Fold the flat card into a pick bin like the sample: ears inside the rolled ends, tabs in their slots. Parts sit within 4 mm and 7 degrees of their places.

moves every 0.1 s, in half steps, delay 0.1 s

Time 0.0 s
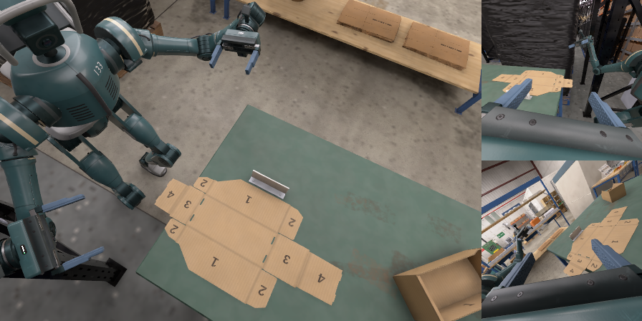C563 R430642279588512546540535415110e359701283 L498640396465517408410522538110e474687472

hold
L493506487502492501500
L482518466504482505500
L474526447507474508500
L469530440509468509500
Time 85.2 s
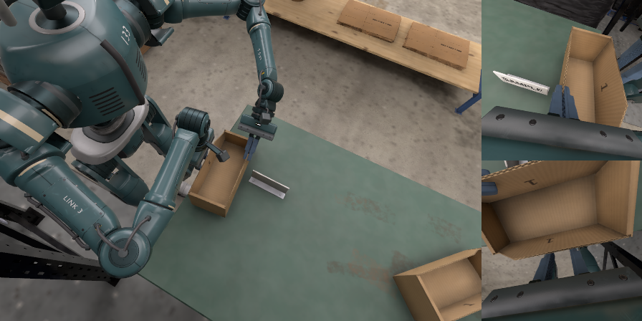C563 R480679334500600500464500407030e454630263 L515677338473564428407500535002e513622447

R484498505
hold
hold
hold
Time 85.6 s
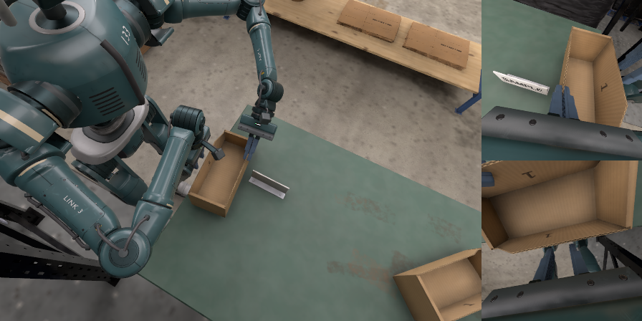C563 R477678335500600500464500407030e454630263 L515677338473564428407500535002e513622447

R495474479 L499510497500500500510
R489448458503498499512 L499508497502500501523
R489450435510492494500 L499498497
R492464421517486489524 L500488500500500500522
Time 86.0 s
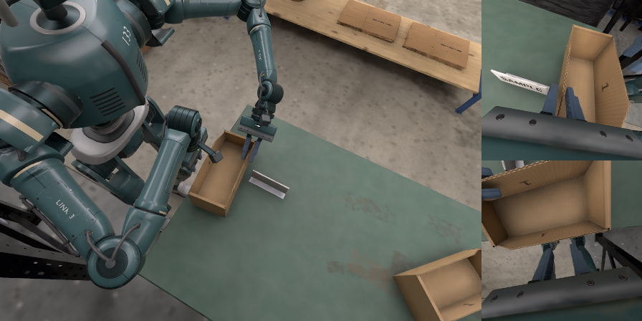C563 R475670326502600503467504406041e448626255 L515678338472564429407499536025e513622447

R496474414523484487500 L500470500
R498482410525482486520 L501454503500500500517
R500486407525480486500 L503448515
R500484407526480485520 L504450534498500499518
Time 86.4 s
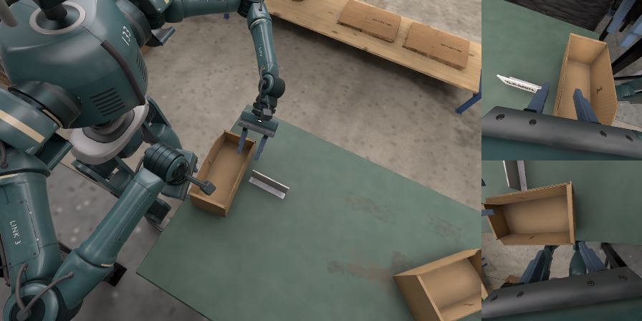C563 R474666307510597523481524405070e420624239 L515670339473565429407500536051e513618450

R499484409526480485500 L508464561497500501500e472482553
R499484413524482485511 L512478584497500501520e460486567
R499488434517486489500 L514484592497500501500
R499492459511490492500 L514486592496500503516
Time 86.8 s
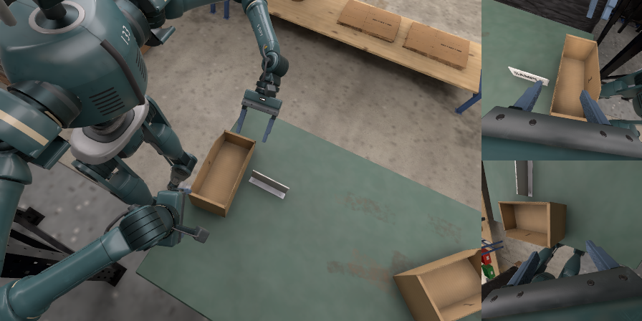C563 R474662289516590541496542410090e397621235 L518663356473563427406500535080e504615464

R500496479 L514486584
L510488571
R501502498500500500500 L507494542
hold
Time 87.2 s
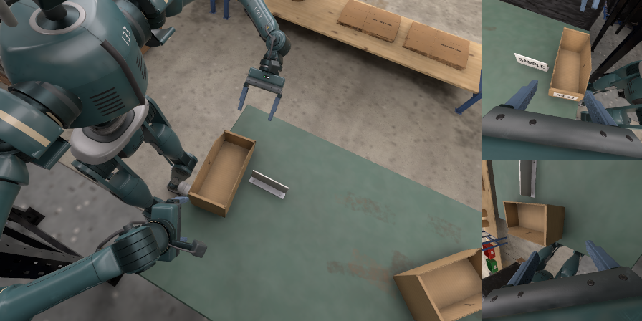C563 R474662286517588544499545410090e395620235 L520661371473562426406500535090e496614473

hold
hold
R499500502 L500500500
hold
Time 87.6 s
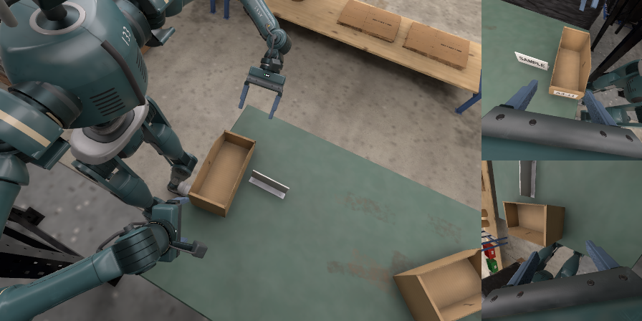C563 R474662286517588544499545410090e395620235 L520661371472562427406500535090e496614473

R499500502
hold
hold
hold
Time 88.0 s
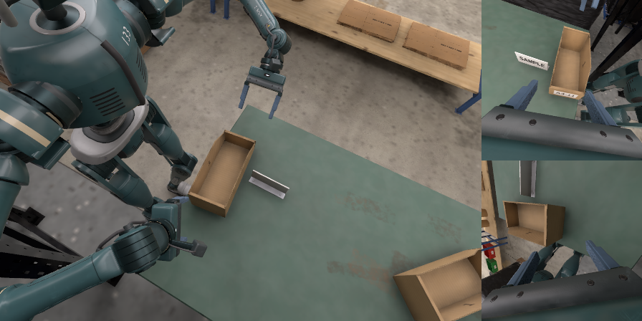C563 R474662286517588544499545410090e395620235 L521661371472562427406500535090e496614473

hold
hold
hold
hold
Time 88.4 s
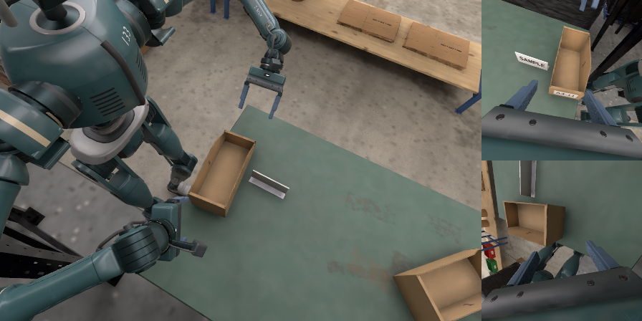C563 R474662286517588544499545410090e395620235 L521661371472562427406500535090e496614473

done
